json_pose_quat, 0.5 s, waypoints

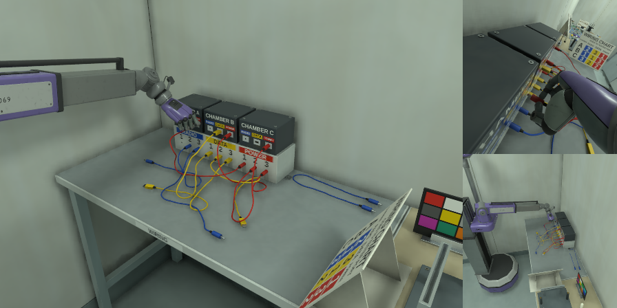R 837 136 886, 29 5 -95, 17 -98 0, 0, tips 19 36 104, 19 59 104, 7 32 73, -8 29 66, -17 31 59. Base. Camera 71 -849 1423, 62 63 -46, 70 -71 -2
{"arm": {"position": [0.837, 0.136, 0.886], "rotation": [0.014, -0.985, -0.086, -0.151], "gripper": 0.000, "thumb": [0.019, 0.036, 0.104], "index": [0.019, 0.059, 0.104], "middle": [0.007, 0.032, 0.073], "ring": [-0.008, 0.029, 0.066], "little": [-0.017, 0.031, 0.059]}, "base": [0.000, 0.000, 0.000]}

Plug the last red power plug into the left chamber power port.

{"arm": {"position": [0.843, 0.137, 0.885], "thumb": [0.019, 0.038, 0.103], "index": [0.019, 0.055, 0.101], "middle": [0.007, 0.033, 0.073], "ring": [-0.009, 0.029, 0.064], "little": [-0.016, 0.031, 0.060]}}
